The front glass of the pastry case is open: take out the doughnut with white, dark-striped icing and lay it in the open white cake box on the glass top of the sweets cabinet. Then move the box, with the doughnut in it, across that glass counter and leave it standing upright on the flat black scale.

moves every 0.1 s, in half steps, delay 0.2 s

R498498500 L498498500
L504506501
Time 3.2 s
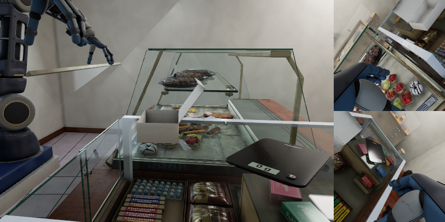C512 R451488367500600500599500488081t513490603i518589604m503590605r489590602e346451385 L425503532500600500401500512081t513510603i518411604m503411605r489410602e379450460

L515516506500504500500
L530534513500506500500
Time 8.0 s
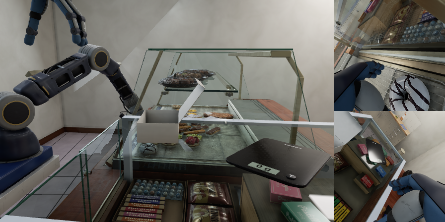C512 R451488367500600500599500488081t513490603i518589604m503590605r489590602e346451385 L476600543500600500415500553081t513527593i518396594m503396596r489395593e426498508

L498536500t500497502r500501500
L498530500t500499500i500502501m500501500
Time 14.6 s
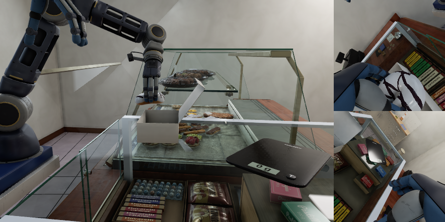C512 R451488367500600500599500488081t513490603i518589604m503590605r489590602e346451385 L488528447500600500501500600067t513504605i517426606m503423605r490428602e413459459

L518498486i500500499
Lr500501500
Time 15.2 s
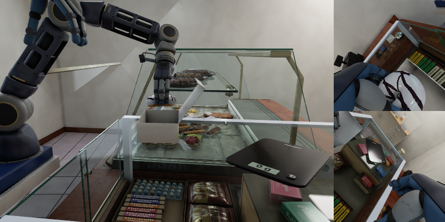C512 R451488367500600500599500488081t513490603i518589604m503590605r489590602e346451385 L495528442500600500506500600068t512505605i517426605m503423605r490429602e422464459

L496526499
L496544499
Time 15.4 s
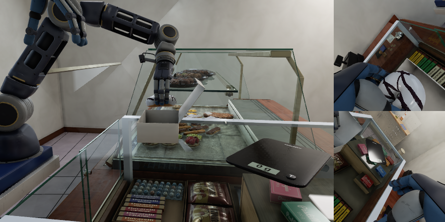C512 R451488367500600500599500488081t513490603i518589604m503590605r489590602e346451385 L495529442500600500506500600068t512506604i517426605m503423605r490430602e422464459

L495558497500498498500
L495558497
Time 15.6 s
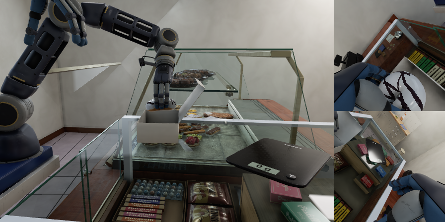C512 R451488367500600500599500488081t513490603i518589604m503590605r489590602e346451385 L495533441500600500506500600068t512506604i517426606m503424605r490430602e422464459

L497550497
L496540499
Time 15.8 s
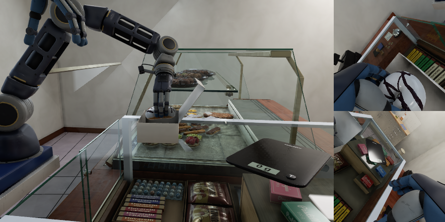C512 R451488367500600500599500488081t513490603i518589604m503590605r489590602e346451385 L495540441501600500505500600068t512506604i517426606m503424605r490430602e423465459

L496530499
L496524499
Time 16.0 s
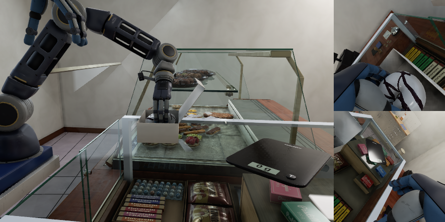C512 R451488367500600500599500488081t513490603i518589604m503590605r489590602e346451385 L495544441501600500505500600068t512506604i517426606m503424605r490430602e424466460

L497520497
hold
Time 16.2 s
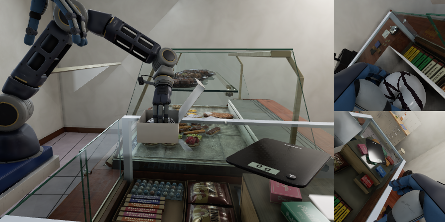C512 R451488367500600500599500488081t513490603i518589604m503590605r489590602e346451385 L494548441501600500505500600068t512506604i517426606m503424605r490430602e425467460

L498502500
hold
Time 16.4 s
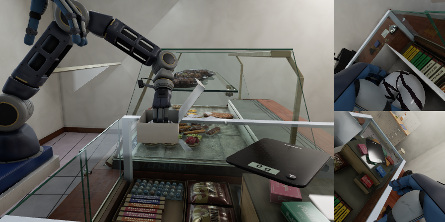C512 R451488367500600500599500488081t513490603i518589604m503590605r489590602e346451385 L494550441501600500505500600068t512506604i517426606m503424605r490430602e426467460

hold
R502504507500494498500t500505501i500495501m500494500r500494500 L498496500
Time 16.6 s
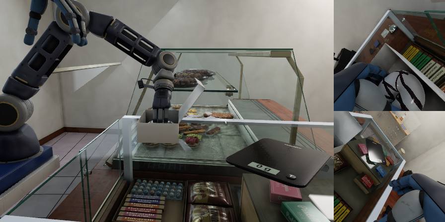C512 R451488367500600500599500488081t513490603i518589604m503590605r489590602e346451385 L494550440501600500505500600068t512506604i517426606m503424605r490430602e426467460

R507510514500488498500t500512501i500488501m500488500r500488500 Lt500502499i500495499m500495499r500494500
R515518522502478499500t500513501i500487501m500488500r500488500 L498496500t500508497i500484497m500485498r500483499
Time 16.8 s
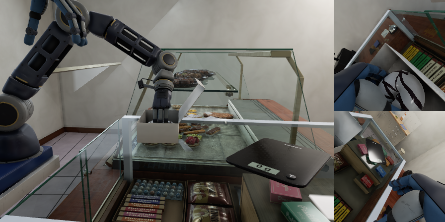C512 R451488367500600500599500488081t513490603i518589604m503589605r489590602e346451385 L494550441501600500505500600068t512506604i517426606m503424605r490430602e426467460

R521524530503470497500t500512500i500489500m500488500r500489500 Lt500512495i500479494m500481496r500477496
R526528535503466495500t500511500i500489500m500488500r500488500 Li500483495m500485496r500483497
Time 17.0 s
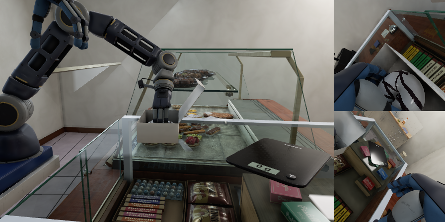C512 R452490369501600500600499494070t513498605i518580606m503581605r489581602e346451385 L494550440501600500505500600073t512507604i517423605m503421605r490426603e426467460

R528530538505464495500t500511500i500490500m500488500r500488500 L498494501m500492497r500488496
R528532538505462497500t500507500r500493500 L498482501
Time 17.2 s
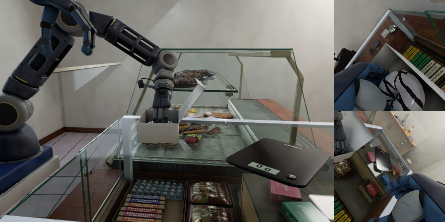C512 R455493373502600502600498506056t513505605i518573606m503574605r490574602e348450383 L494550440501600500505500600081t513515601i518408602m503408603r489411600e426467460

R530532538503462497500t500505500i500498500m500499500r500495500 L498464500
R530530538503462495500i500496500m500496500r500496500 L498436500
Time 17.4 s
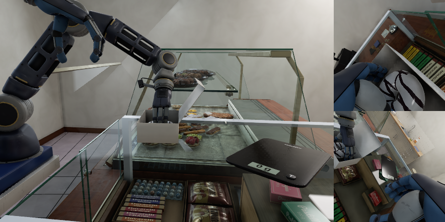C512 R459497377503600504598497520042t513511605i518566606m503566605r490567602e351450381 L494549441501600500505500600081t512518599i518403600m503403601r489404599e426467460

R528530538505462495500t500503500 L496414501
R528532538505462495500t500504499i500496499m500498499 L487404509500498500500
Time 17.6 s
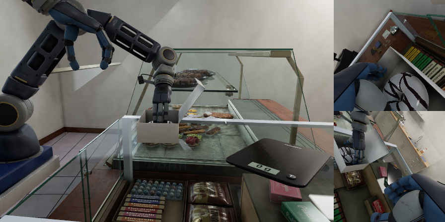C512 R461499380503600505595496530039t513513605i518565606m503565605r490565602e356449379 L494547441501600500505500600081t512518599i518403600m503403601r489403598e425466460

R530532538503462495500t501511498i500493499m500497499 L478402523500496500500
R530530538503464495500t500503500i500498500m500499500 L460416544500488500500
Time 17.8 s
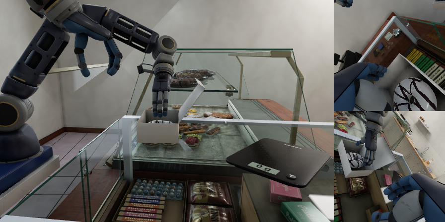C512 R465503384504600507590493543035t513515605i518563606m503563605r490563602e361449378 L494538441501600500505500600081t512518599i518403600m503403601r489402598e422464459

R527530540505464495500t500506499i500496499m500497500 L446434559500480502500
R528532538505462497500t499495501i500503501m500501501 L435450571500476502500
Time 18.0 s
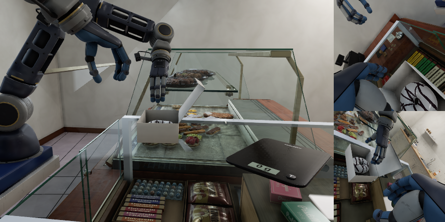C512 R468507388504599509583491555029t513519604i518560605m503562605r490562602e367449378 L492527443501600500503500600081t512518599i518403600m503403601r489402598e418462459

R530532538503462497500i500503500 L432458574500478500500
R530532538503462495500 L430460576500478500500
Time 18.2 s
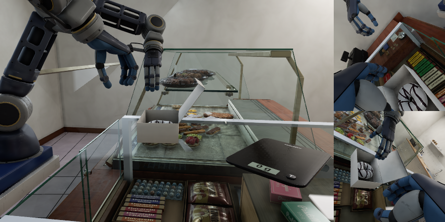C512 R472510393505599511574489566025t513521604i518558605m503561605r490562602e373449378 L487520449501600500496500600081t512518599i518403600m503403601r489402598e411458459

R530530538505462495500t500498500 L430462576500478502500
R530530538505462495500i500501500 L432462576500478500500
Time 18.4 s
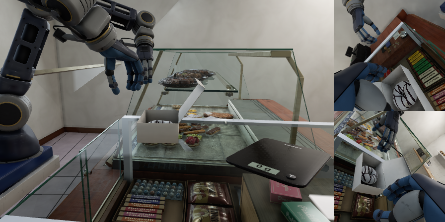C512 R475514397504599513564488576029t512519604i518560605m503561605r490562602e381450379 L480516457501600500488500599081t512518599i518403600m503403601r489402598e404455459

R530532538505464495500 L432462576500478500500
R528532538503464495500 L430460576500478502500
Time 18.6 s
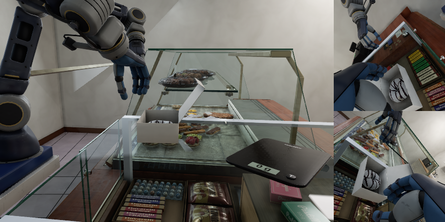C512 R479518402503599516549484586032t512517604i518561605m503562606r490562602e389452379 L471511467500600500477500597081t512518599i518403600m503403601r489402598e397453459

R528532538503462497500 L430460576500478502500
R530532538503462497500 L430460576500478500500
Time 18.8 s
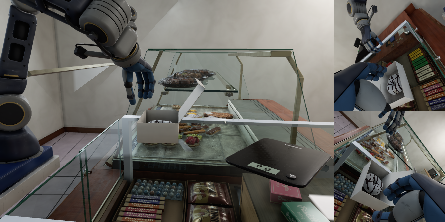C512 R483522406503598518537482591032t512517604i518561605m503562606r490562602e396454380 L464507476501600500469500595081t512518599i518403600m503403601r489402598e392451458

R530532538505464495500 L432462574500478500500
R528528538505466495500 L435464571500478500500
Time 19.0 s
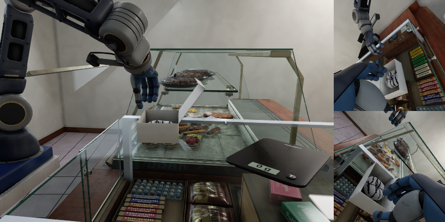C512 R486525411501598519523481595032t512517604i518561605m503562606r490562602e404458380 L456502484500600500461501592081t512518599i518403600m503403601r489402598e388451458

R525526533503468497500 L441468566502480500500
R519520525503474497500 L455474551502486500500
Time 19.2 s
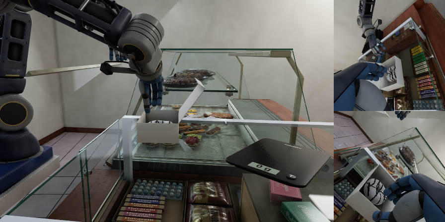C512 R490529415500598521510479597032t512517604i518561605m503562606r490562602e412462381 L450498492500600499454501589081t512518599i518403600m503403601r489402598e385450458

R512514517502484499500 L470482532500492502500
R504506507500492498500 L482492514500496502500
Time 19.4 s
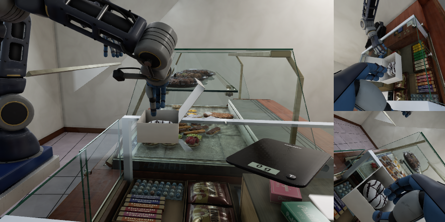C512 R492532418499598522498478598032t512517604i518561605m503562606r490562602e418466381 L444495499501600500448500585081t512518599i518403600m503403601r489402598e384450458

R499500504 L493498504500498500500
hold
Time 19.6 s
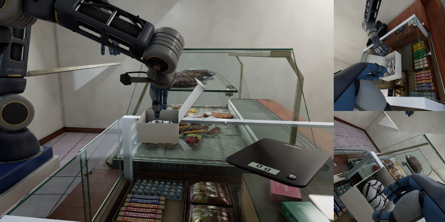C512 R494533420498597523493477597032t512517604i518561605m503562606r490562602e422469382 L441494501500600500446500584081t512518599i518403600m503403601r489402598e383450459

L498498500
hold
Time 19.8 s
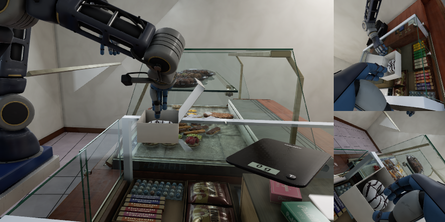C512 R494533420499597522492478597032t512517604i518561605m503562606r490562602e422469382 L441494502500600500445500584081t512518599i518403600m503403601r489402598e383450459

hold
R497496497
hold
R496496499
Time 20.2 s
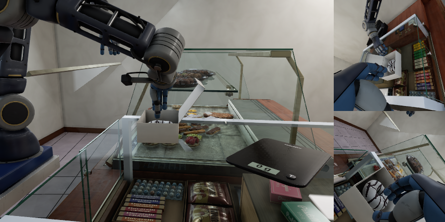C512 R494533420499597522493478597032t512517604i518561605m503562606r490562602e422469382 L441494502500600500445500584081t512518599i518403600m503403601r489402598e383450459

hold
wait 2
R500516500
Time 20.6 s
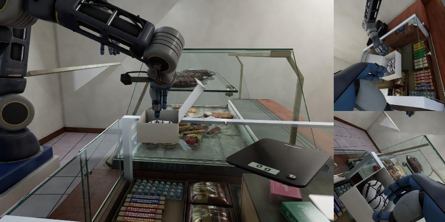C512 R493532420499597522493478597032t512517604i518561605m503562606r490562602e422469382 L441494502500600500445500584081t512518599i518403600m503403601r489402598e383450459

R502534500
R503552503
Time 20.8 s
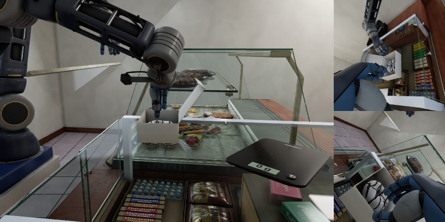C512 R494533420499597522493478597032t512517604i518561605m503562606r490562602e422469382 L441494502500600500445500584081t512518599i518403600m503403601r489402598e383450459

R501558504
R499552504
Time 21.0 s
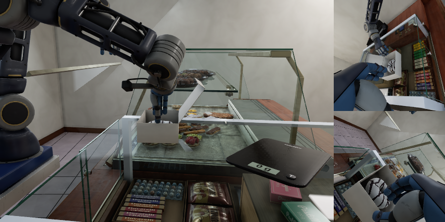C512 R494538420499597522493477597032t512517604i518561605m503562606r490562602e423470382 L441494502500600500445500584081t512518599i518403600m503403601r489402598e383450459

R497538503
R498520501500500500500
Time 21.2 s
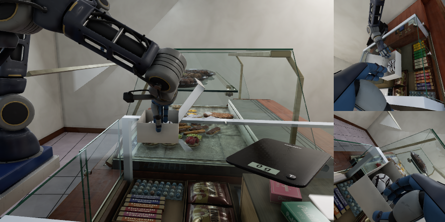C512 R494544420498597523493477597032t512517604i518561605m503562606r490562602e425472382 L441494502500600500445500584081t512518599i518403600m503403601r489402598e383450459

hold
R498498500
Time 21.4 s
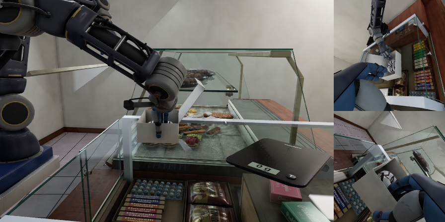C512 R494547421498597522493478597032t512517604i518561605m503562606r490562602e427473382 L441494502500600500445500584081t512518599i518403600m503403601r489402598e383450459

hold
Rt500505500i500496500m500494499r500495500
hold
Ri500496500m500495500r500495500
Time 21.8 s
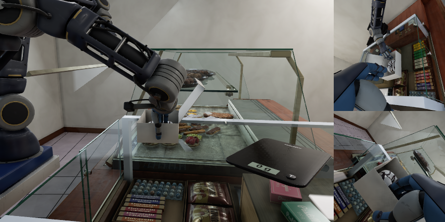C512 R494548421498597523493477597032t512517604i518561605m503562606r490562602e427474382 L441494502500600500445500584081t512518599i518403600m503403601r489402598e383450459

Rt500504500i500496500m500496500r500494500
Rt500504500i500496500m500496500r500495500
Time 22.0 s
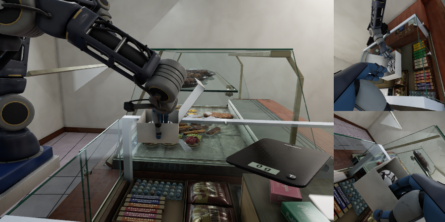C512 R494548421498597523493477597025t512520604i518559605m503557605r490558602e427474382 L441494502500600500445500584081t512518599i518403600m503403601r489402598e383450459

Rt500504500i500496500m500495500r500494500
Rt500504500i500496500m500495500r500494500
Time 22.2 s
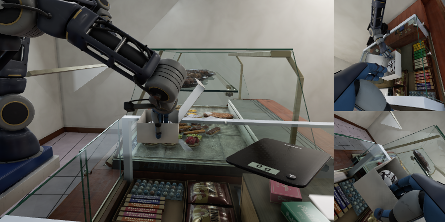C512 R494548421498597522493477597022t512522604i518557605m503556605r490557602e427474382 L441494502500600500445500584081t512518599i518403600m503403601r489402598e383450459

Rt500504500i500496500m500495500r500494500
Rt500504500i500496500m500495500r500494500
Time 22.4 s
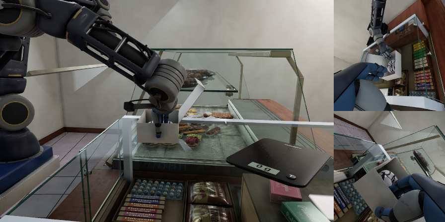C512 R494548421498597522493477597016t512525604i518554605m503552605r490552602e427474382 L441494502500600500445500584081t512518599i518403600m503403601r489402598e383450459

Rt500504500i500495500m500495500r500494500
Rt500504500i500495500m500495500
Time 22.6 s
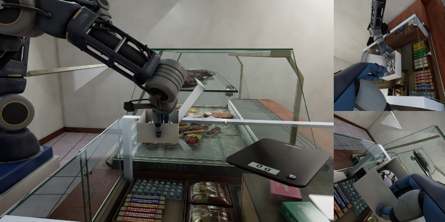C512 R494548421498597522493477597011t512527604i518552605m503549605r490548603e427474382 L441494502500600500445500584081t512518599i518403600m503403601r489402598e383450459

Rt500504500i500495500m500495500
Rt500505500i500495500m500497500
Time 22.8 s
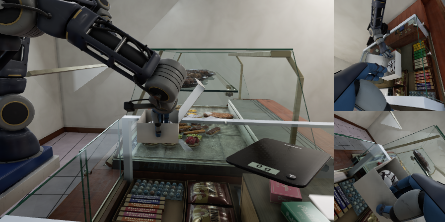C512 R494548421498597522493477597006t513529604i518549605m503546605r489544603e427474382 L441494502500600500445500584081t512518599i518403600m503403601r489402598e383450459

Rt500503499i500499499m500499499r500497499
Rt501509497i500496498m500497498
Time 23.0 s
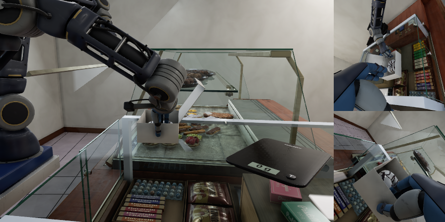C512 R494548421498597523493477597001t513531605i518546605m503544606r489543603e427474382 L441494502500600500445500584081t512518599i518403600m503403601r489402598e383450459

Rt502515493i499492496m500495497
R498496500t502517493r501497499
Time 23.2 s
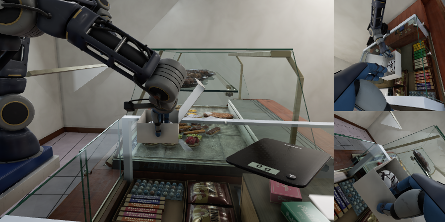C512 R494548421498597523493477597000t513532605i518545606m503543606r489543603e427474382 L441494502500600500445500584081t512518599i518403600m503403601r489402598e383450459

R498486500i499491496m501494497
R498472501
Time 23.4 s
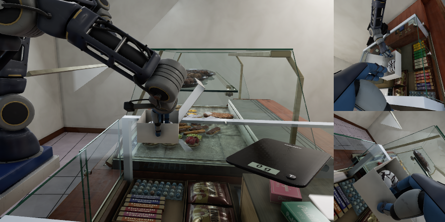C512 R494548421498597522493477597000t513533604i518545605m503543605r489542603e427474382 L441494502500600500445500584081t512518599i518403600m503403601r489402598e383450459

R498454501i500490496
R498444500t501516494
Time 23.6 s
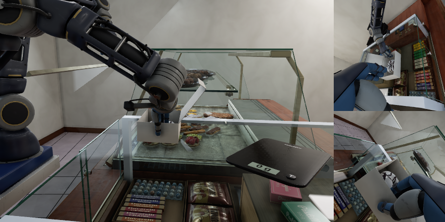C512 R494548421498597522493477597000t513533604i517545605m503543605r489541603e427473382 L441494502500600500445500584081t512518599i518403600m503403601r489402598e383450459

R498450500
R498462500
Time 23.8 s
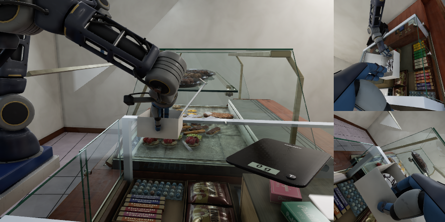C512 R494543421498597522493478597000t514533604i518545605m504543605r490541602e426472382 L441494502500600500445500584081t512518599i518403600m503403601r489402598e383450459

R498480500
hold
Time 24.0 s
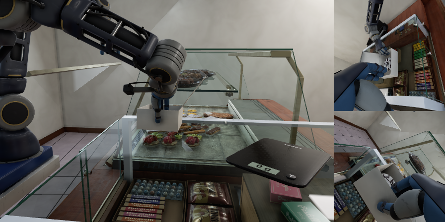C512 R494537421498597522493478597000t514533604i519545605m504543605r490541602e424471382 L441494502500600500445500584081t512518599i518403600m503403601r489402598e383450459

hold
hold
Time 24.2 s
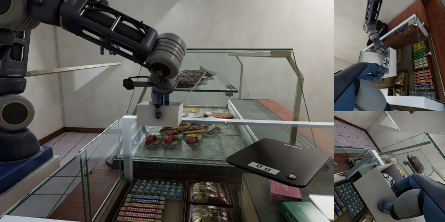C512 R494535421498597522493478597000t514533604i519545605m504543605r490541602e423470382 L441494502500600500445500584081t512518599i518403600m503403601r489402598e383450459

R508496492502504500500
R523496481502510500500
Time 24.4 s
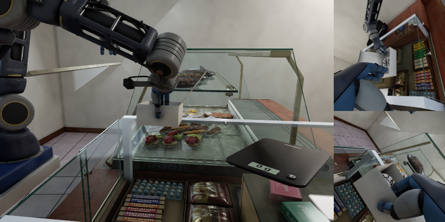C512 R495535421498597522493478597000t514533604i519545605m504543605r490541602e424470382 L441494502500600500445500584081t512518599i518403600m503403601r489402598e383450459

R542496465502520499500e516514494
R557494452502526499500e521518489
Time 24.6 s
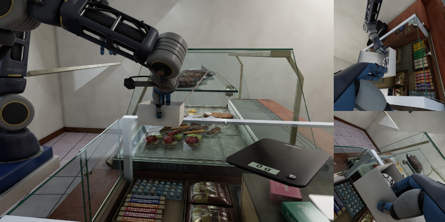C512 R495535420498597523494477597000t514533604i519545605m504543605r490541602e424471381 L441494502500600500445500584081t512518599i518403600m503403601r489402598e383450459

R570494443504532499500t499515494e527524482
R577496438505534497500
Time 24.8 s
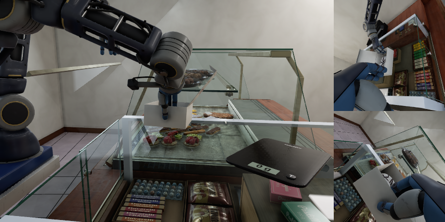C512 R501535416501597523503477597000t514533604i519545605m504543605r490541603e425472381 L441494502500600500445500584081t512518599i518403600m503403601r489402598e383450459

R577498438505534497500
R577500438505536497500
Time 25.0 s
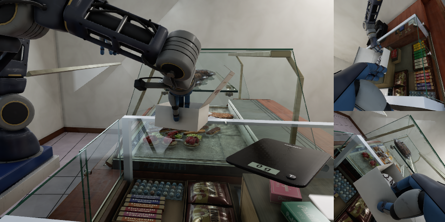C512 R510534409504597525514475596000t514533604i519545605m504543605r490541603e428474379 L441494502500600500445500584081t512518599i518403600m503403601r489402598e383450459

R577502438505536497500
R579502439504536499500
